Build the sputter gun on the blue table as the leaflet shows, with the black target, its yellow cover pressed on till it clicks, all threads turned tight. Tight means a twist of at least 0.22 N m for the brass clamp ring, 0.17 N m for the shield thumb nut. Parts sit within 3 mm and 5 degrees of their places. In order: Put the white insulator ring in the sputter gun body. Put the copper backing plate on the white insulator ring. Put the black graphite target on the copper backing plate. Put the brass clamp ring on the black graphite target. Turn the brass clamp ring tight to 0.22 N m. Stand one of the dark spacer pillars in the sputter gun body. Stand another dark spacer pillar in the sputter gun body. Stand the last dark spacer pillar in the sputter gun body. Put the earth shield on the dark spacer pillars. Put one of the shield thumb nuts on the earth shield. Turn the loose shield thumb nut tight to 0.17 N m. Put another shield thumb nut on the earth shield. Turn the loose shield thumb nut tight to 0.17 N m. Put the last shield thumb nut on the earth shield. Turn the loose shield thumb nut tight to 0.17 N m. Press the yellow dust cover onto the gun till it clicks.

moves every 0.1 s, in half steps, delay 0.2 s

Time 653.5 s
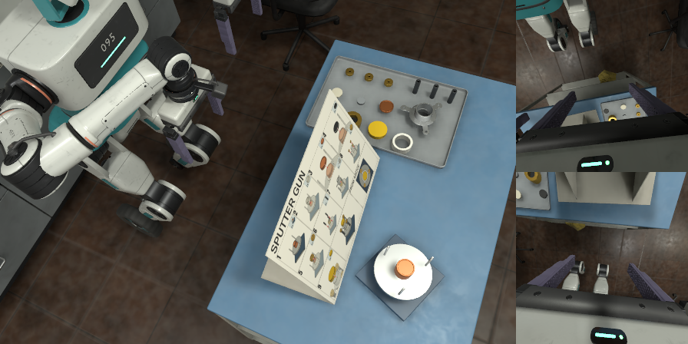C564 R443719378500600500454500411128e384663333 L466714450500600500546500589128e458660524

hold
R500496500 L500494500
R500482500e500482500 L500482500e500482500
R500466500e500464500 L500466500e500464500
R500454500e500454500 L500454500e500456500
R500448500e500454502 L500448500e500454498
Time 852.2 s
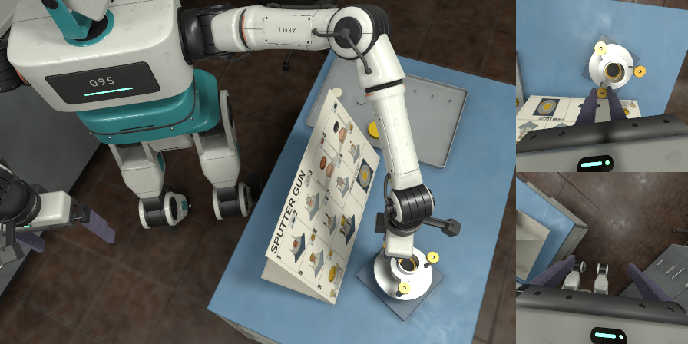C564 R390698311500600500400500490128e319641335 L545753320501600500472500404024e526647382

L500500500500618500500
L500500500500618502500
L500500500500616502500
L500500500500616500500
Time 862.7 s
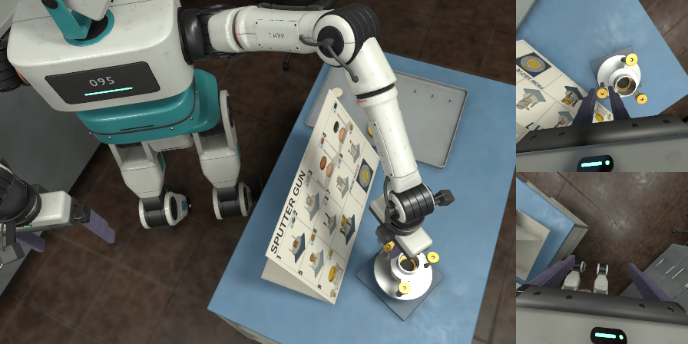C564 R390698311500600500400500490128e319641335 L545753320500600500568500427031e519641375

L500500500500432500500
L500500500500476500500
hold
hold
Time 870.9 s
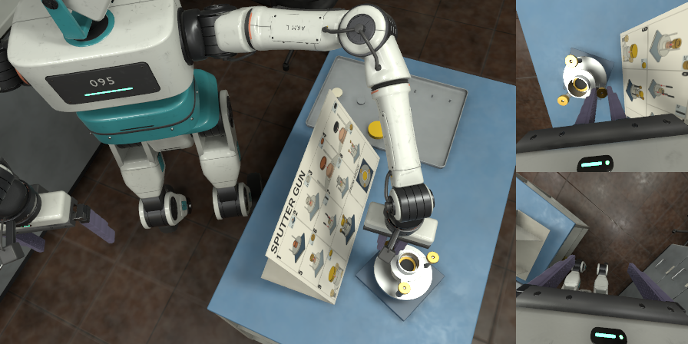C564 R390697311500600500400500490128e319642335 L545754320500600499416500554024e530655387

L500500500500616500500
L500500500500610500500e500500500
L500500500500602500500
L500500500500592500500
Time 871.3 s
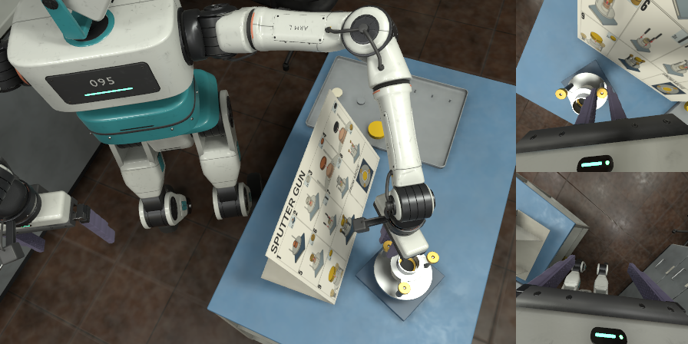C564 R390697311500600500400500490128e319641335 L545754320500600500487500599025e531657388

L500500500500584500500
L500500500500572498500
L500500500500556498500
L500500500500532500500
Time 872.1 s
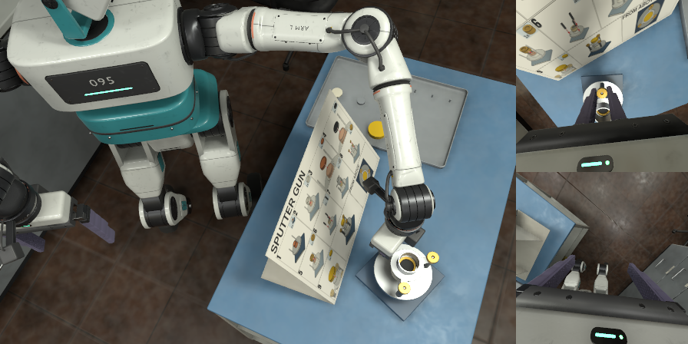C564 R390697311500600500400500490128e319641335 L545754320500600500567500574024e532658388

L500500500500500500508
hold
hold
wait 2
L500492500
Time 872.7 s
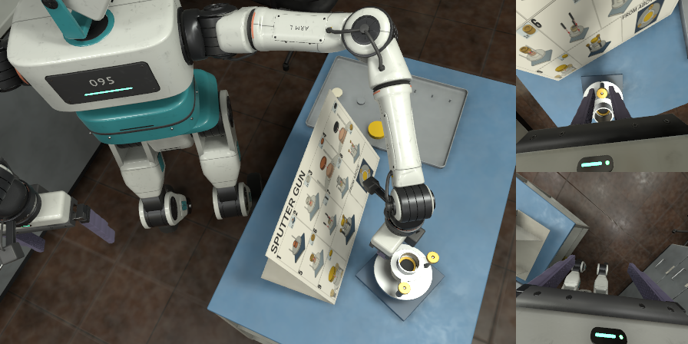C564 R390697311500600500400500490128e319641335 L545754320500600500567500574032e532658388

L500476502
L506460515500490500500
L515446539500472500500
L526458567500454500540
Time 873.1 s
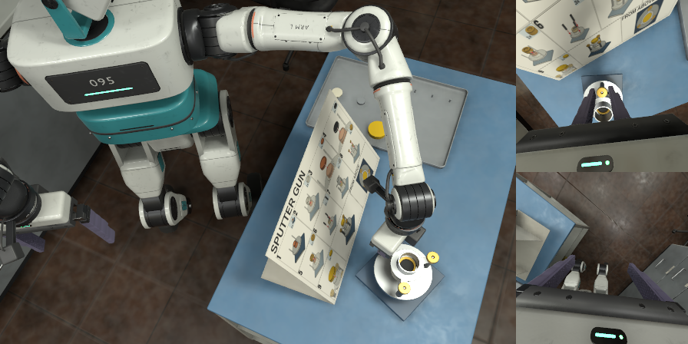C564 R390698311500600500400500490128e319641335 L545751320500600500567500574032e532657389

L537494592500436500540e528554603
L542522604502428502540e525604612
L538534600502428502540
L536534599502430500525e490646584
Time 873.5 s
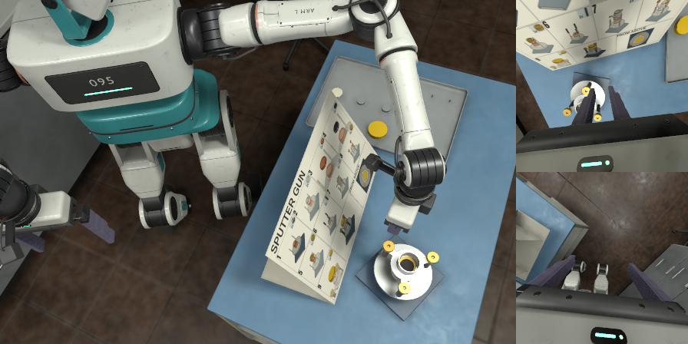C564 R389698311500600500400500490128e319641335 L551745336500600499533501594037e538668412

L538534604502428500500e473626578
L546536613504422500500e464600573
L546536615504420500500e461576565
L544536614504420500500e461552565
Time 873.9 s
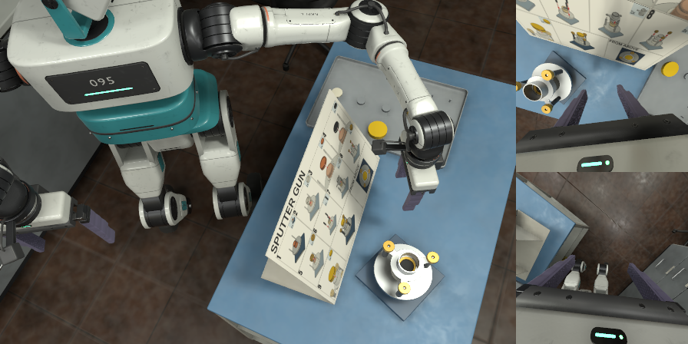C564 R390698311500600500400500490128e319642335 L559751357499600498480502598073e533697430

L538536616502420500500e464530567
L532536617502416500500
L520538616502412500500
L497540611504408500500
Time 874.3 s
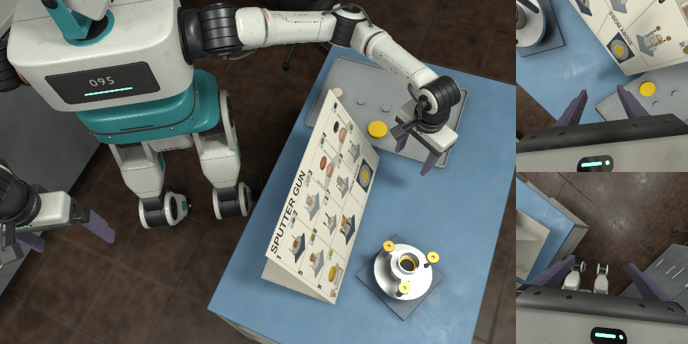C564 R390697311500600500400500490128e319641335 L568759382499600498428501569073e524706444

L464540601504408500500
L437538584502416500500
L427536565502428500500e420530560
L433534544502444500500e433520546
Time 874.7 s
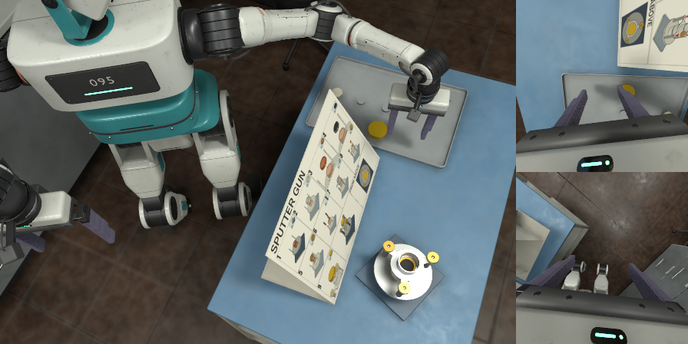C564 R390697311500600500400500490128e319641335 L564768405500600499400500508073e508717457

L459532525500468502500
L481528510500486502500
L496516502
hold
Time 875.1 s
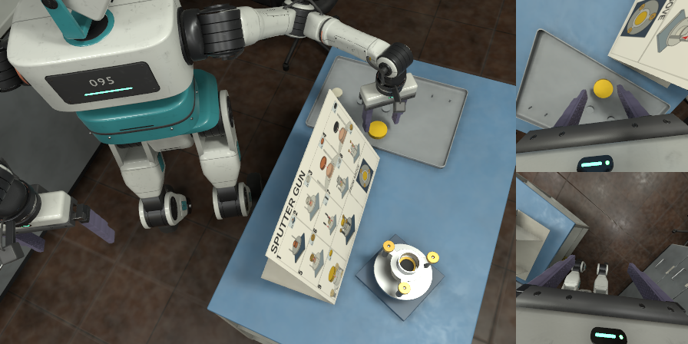C564 R389697311500600500400500490128e319641335 L553775413500600499404500473073e498720464

L500500500
hold
L500504500
L500514500
L500524500
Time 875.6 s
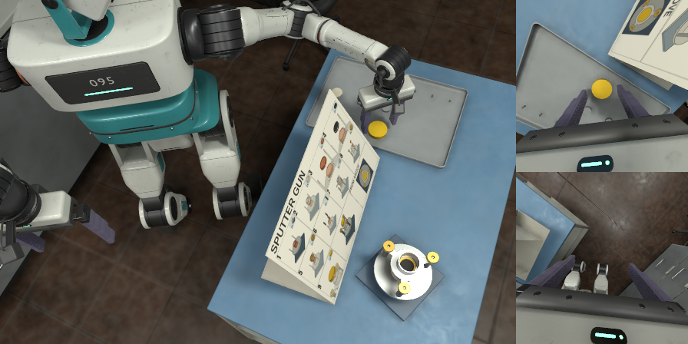C564 R390697311500600500400500490128e319641335 L552776413500600500404500472073e498720464

L500528500
L500526498
hold
L502504500
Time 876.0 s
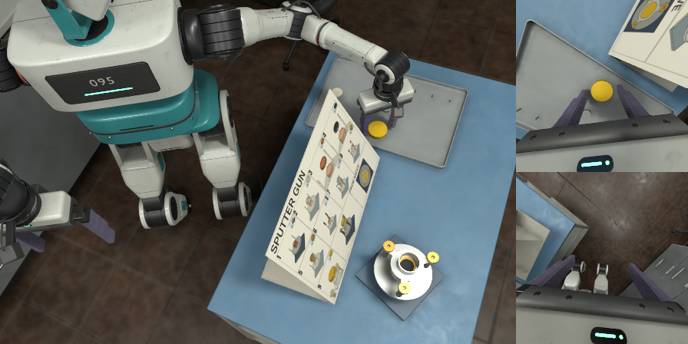C564 R390697311500600500400500490128e319641335 L552781413500600500404500473073e497722463

L502500500500500500460
L500500500500500500460
L498500500500500500460
L500500500500500500460
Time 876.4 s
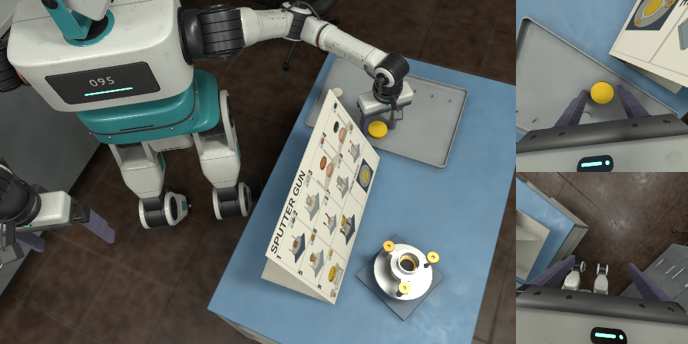C564 R390697311500600500400500490128e319641335 L553782413500600500404500472073e497722463

L500500500500500500490
L500500500500500500490
L500500500500500500490
hold
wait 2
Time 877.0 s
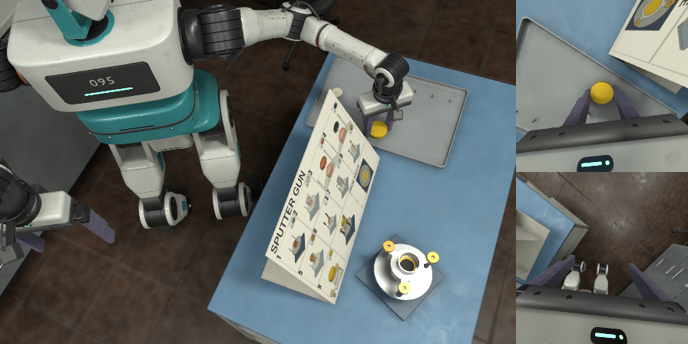C564 R390697311500600500400500490128e319641335 L552782413500600500404500472052e497722463

hold
L500482500
L500462500
L506430499500494500500
L510404501500486500500
L514386502500480500500e541458503
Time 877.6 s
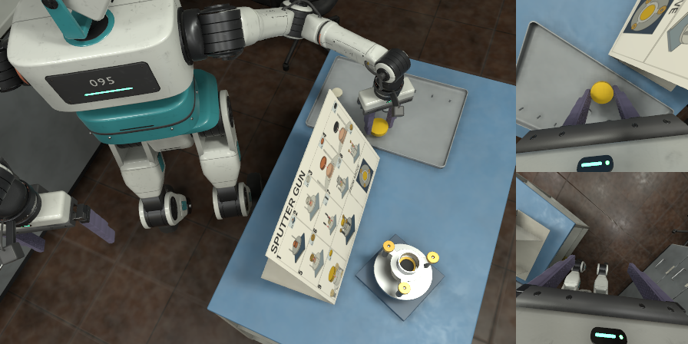C564 R390697311500600500400500490128e319641335 L553774413500600500404500471052e499719464

L516380500500476502500e548448500
L517378492500472502500e556438495
L518384478500468502500e561426491
L514400446502462502500e568422476
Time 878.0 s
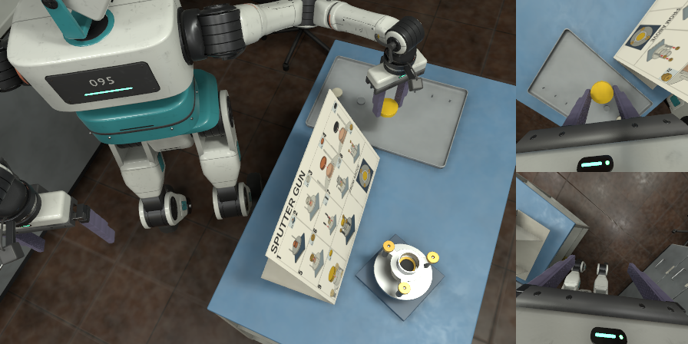C564 R390697311500600500400500490128e319641335 L556748412500600499411500454052e508709464

L508418416502458500500e571426455
L502450393500456500500e565446440
L496476382498456500500e558472425
L496490378498456500500
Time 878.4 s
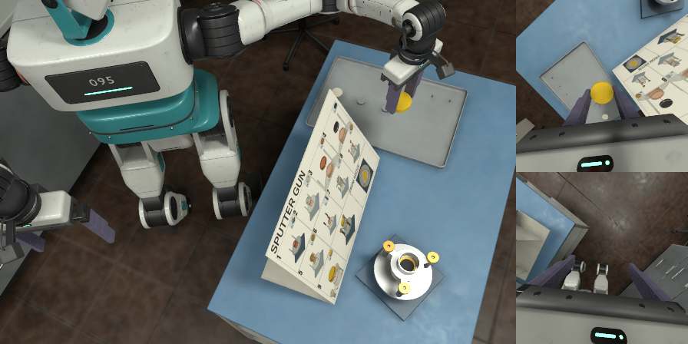C564 R390698311500600500400500490128e319641335 L558731396500600500429500430052e523694455

L495496376498458500500
L493498374498460498500e540462413
L493498374498460498500
L493500374498458498500
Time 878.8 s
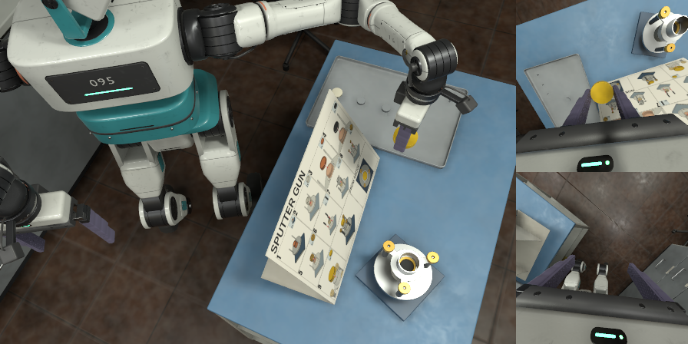C564 R390697311500600500400500490128e319641335 L557729369500600501454501411052e534687436

L493502374498458500500
L493508374498458500500
L495516376498458498500e494416394
L494530380498458498500e480416384
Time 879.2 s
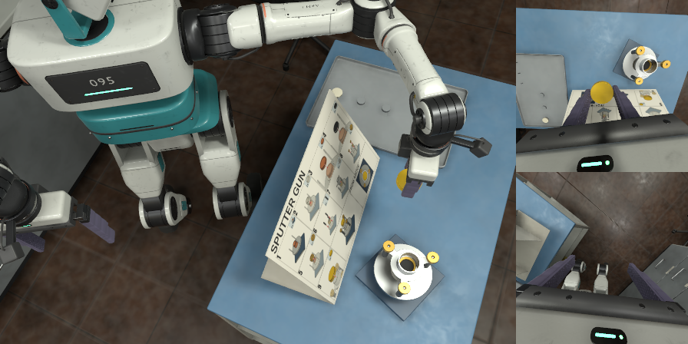C564 R390697311500600500400500490128e319641335 L555730342499600501484501401052e538671414

L497538386496458498500e466426379
L498550396496462498500e455452376
L499552407496468498500e450480387
L499550442498480498500e465504426
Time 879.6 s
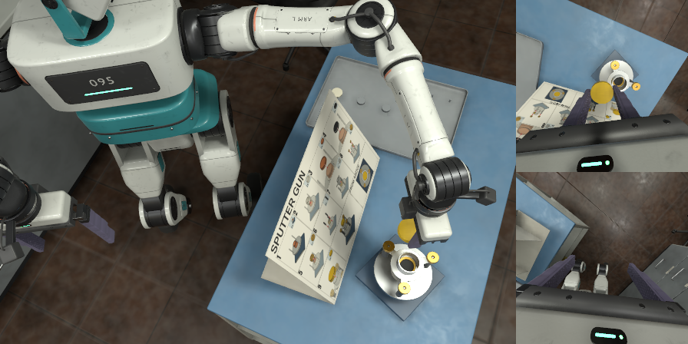C564 R390697311500600500400500490128e319641335 L554738317500600501515501401052e531656386

L501542478498492498500e486510467
L504524498
L500508500
hold
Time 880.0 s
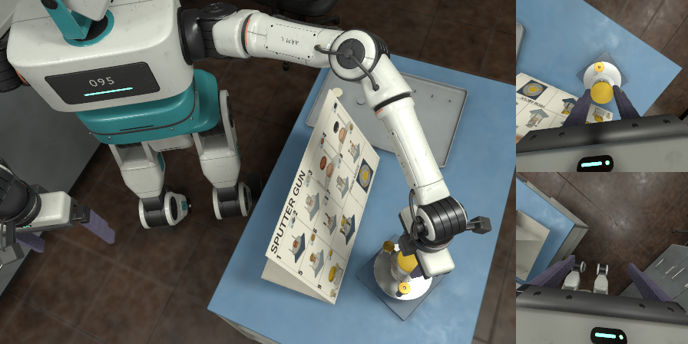C564 R390697311500600500400500490128e319641335 L554746310501600500524500403052e526656376

hold
L502506502
L502514500
L502518500e495502491
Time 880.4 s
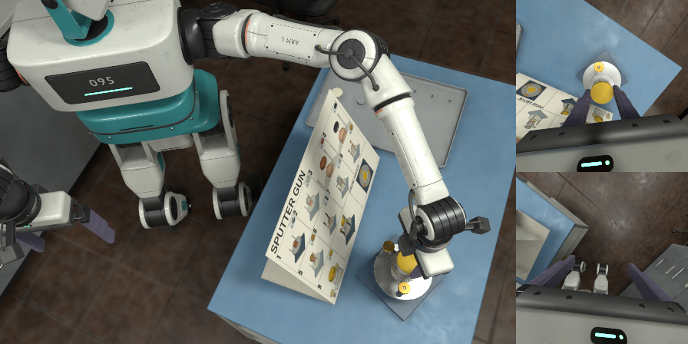C564 R390697311500600500400500490128e319641335 L554747310501600500524500403052e526657376

L500518500e493498491
L500516500
L500516500
L500516500
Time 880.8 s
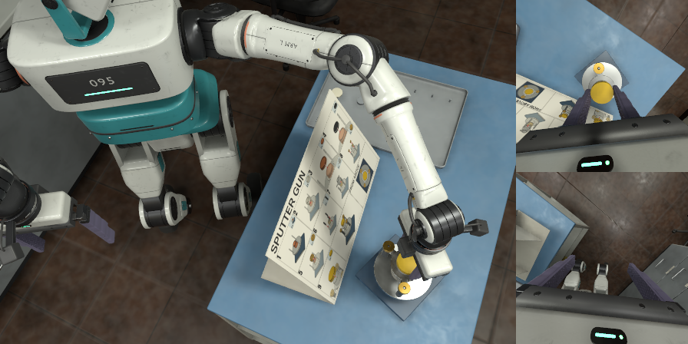C564 R389697311500600500400500490128e319642335 L554750310501600500524500403052e525657374

L500518500
L500518500
L500516498500500502500
hold
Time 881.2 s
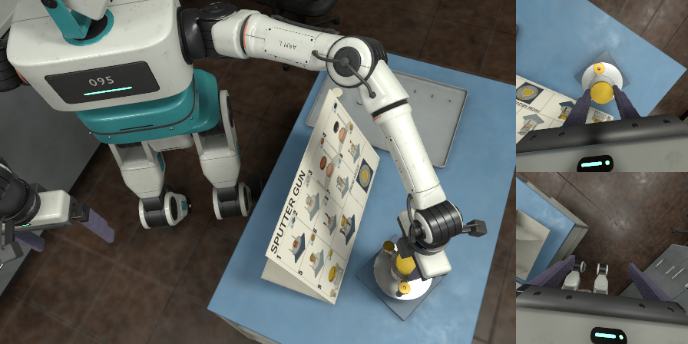C564 R389697311500600500400500490128e319641335 L554751310501600500523500403052e525658374

hold
L500510498
L500506498
L500500498
L500496498
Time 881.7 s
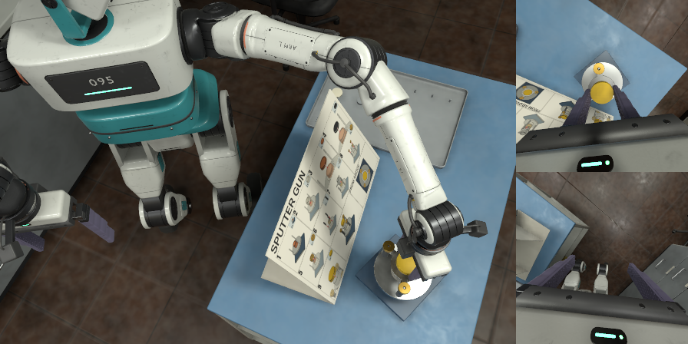C564 R389697311500600500400500490128e319642335 L554751310500600500523500403052e525658374

hold
hold
L500496498500500500511
hold
hold
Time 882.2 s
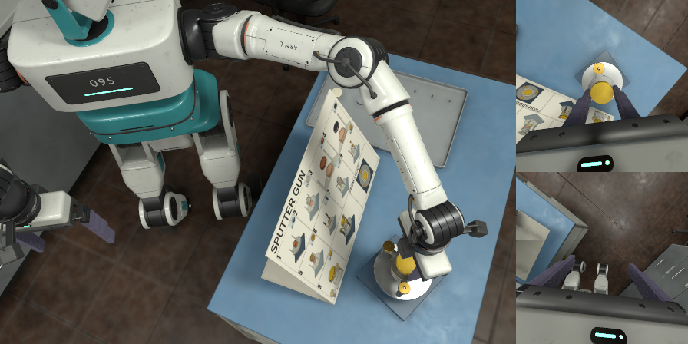C564 R390697311500600500400500490128e319642335 L554751310500600500523500403052e525658374

hold
hold
hold
L500492502
L500480500
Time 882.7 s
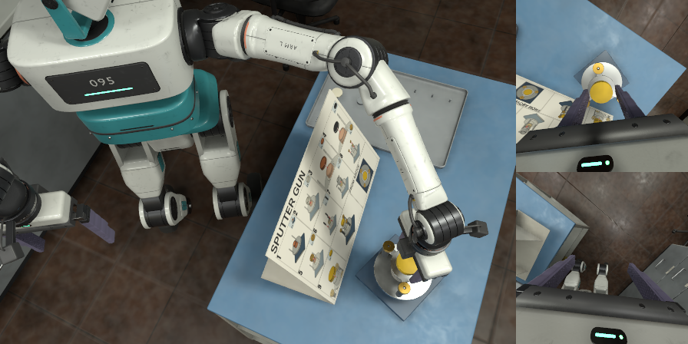C564 R390697311500600500400500490128e319641335 L554751309500600500523500403063e525658374

L496458504
L491432511
L484416518500500500537
L475416527
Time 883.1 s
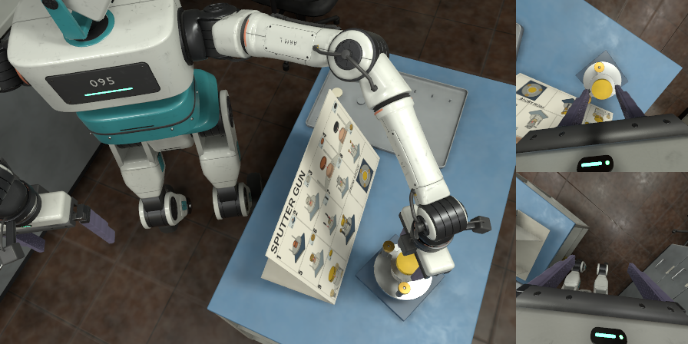C564 R390698311500600500400500490128e319642335 L553742310500600500523500403063e525653377

L475432529
L482454520
L491476511
hold
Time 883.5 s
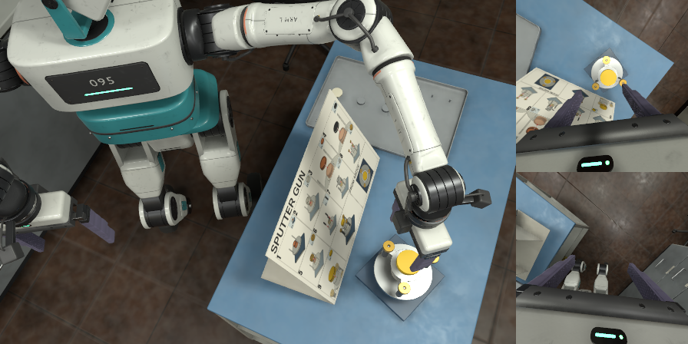C564 R390697311500600500400500490128e319642335 L548727315501600500523499403100e526644386

hold
hold
hold
hold
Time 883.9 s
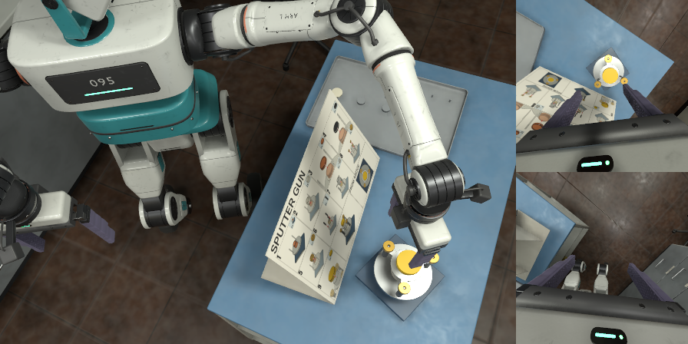C564 R390697311500600500400500490128e319642335 L548726316500600500523500403100e526644386

hold
hold
hold
hold
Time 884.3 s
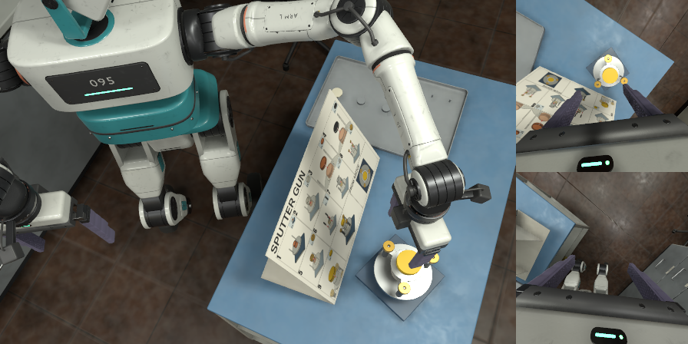C564 R390697311500600500400500490128e319642335 L548726316500600500523500403100e526644386

hold
hold
hold
hold
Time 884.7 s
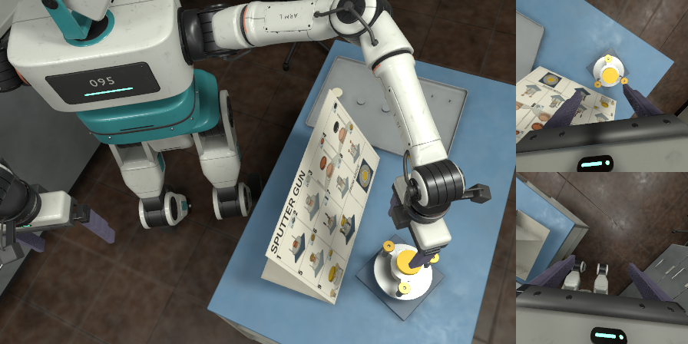C564 R390697311500600500400500490128e319642335 L548726316500600500523500403100e526644386

done
